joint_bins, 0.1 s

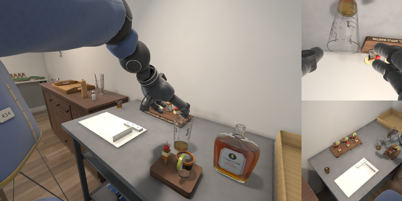R joints 130 64 -111 124 -57 0 34, 761 -270 200, 59 33 -73, -49 87 0, 82, tips 0 -58 177, 15 45 178, -15 47 178. Torso joints 447. Base. Camera 529 -701 401, 31 90 -32, 95 -32 1

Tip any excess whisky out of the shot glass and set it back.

130 119 129 131 124 129 140 118 128 130 128 128 126 128 128 125 128 128 128 128 128
